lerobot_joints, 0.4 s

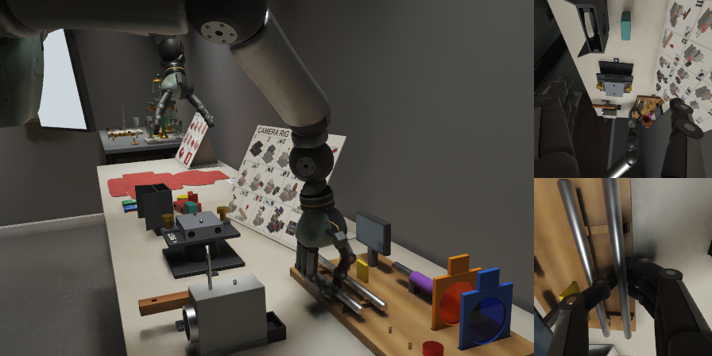R joints 87 34 -122 83 -51 -4 -40, 583 -248 25, 12 0 -99, -99 1 -12, 9, tips 0 -16 144, 23 10 146, 0 11 146, -23 11 147. L joints -37 107 31 109 -63 35 -54, 452 354 278, -1 -48 -88, 100 0 -1, 126, tips 0 76 145, 23 -74 147, 0 -74 147, -23 -74 147. Torso joints 878. Base. Camera 207 -990 406, 33 92 -21, 94 -35 -5
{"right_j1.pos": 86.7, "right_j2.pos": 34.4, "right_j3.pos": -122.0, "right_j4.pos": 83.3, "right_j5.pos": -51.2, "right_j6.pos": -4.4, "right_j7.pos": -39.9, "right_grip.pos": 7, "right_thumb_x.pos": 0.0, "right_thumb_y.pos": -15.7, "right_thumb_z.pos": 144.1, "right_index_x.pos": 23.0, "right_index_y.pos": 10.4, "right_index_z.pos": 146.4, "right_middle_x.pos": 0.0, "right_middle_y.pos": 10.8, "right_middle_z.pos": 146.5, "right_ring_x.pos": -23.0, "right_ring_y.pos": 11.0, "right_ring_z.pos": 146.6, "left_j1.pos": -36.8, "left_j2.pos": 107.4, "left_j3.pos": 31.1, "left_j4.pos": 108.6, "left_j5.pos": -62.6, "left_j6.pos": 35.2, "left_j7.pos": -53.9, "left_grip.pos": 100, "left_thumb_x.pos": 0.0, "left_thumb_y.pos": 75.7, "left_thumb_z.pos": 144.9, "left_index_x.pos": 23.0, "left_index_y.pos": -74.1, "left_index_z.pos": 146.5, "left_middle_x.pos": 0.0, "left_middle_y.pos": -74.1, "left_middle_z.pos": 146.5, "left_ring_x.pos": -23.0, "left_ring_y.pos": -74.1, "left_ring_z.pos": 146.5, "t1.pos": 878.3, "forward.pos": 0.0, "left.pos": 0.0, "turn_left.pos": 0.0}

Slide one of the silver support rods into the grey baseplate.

{"right_j1.pos": 89.3, "right_j2.pos": 35.9, "right_j3.pos": -121.0, "right_j4.pos": 86.7, "right_j5.pos": -53.8, "right_j6.pos": -4.3, "right_j7.pos": -38.6, "right_grip.pos": 0, "right_thumb_x.pos": 0.0, "right_thumb_y.pos": 7.7, "right_thumb_z.pos": 132.2, "right_index_x.pos": 23.0, "right_index_y.pos": -3.5, "right_index_z.pos": 140.8, "right_middle_x.pos": 0.0, "right_middle_y.pos": -3.0, "right_middle_z.pos": 140.9, "right_ring_x.pos": -23.0, "right_ring_y.pos": -3.5, "right_ring_z.pos": 140.7, "left_j1.pos": -36.7, "left_j2.pos": 107.3, "left_j3.pos": 31.1, "left_j4.pos": 108.6, "left_j5.pos": -62.6, "left_j6.pos": 35.1, "left_j7.pos": -53.9, "left_grip.pos": 100, "left_thumb_x.pos": 0.0, "left_thumb_y.pos": 75.7, "left_thumb_z.pos": 144.9, "left_index_x.pos": 23.0, "left_index_y.pos": -74.1, "left_index_z.pos": 146.5, "left_middle_x.pos": 0.0, "left_middle_y.pos": -74.1, "left_middle_z.pos": 146.5, "left_ring_x.pos": -23.0, "left_ring_y.pos": -74.1, "left_ring_z.pos": 146.5, "t1.pos": 878.4, "forward.pos": 0.0, "left.pos": -0.1, "turn_left.pos": 0.0}
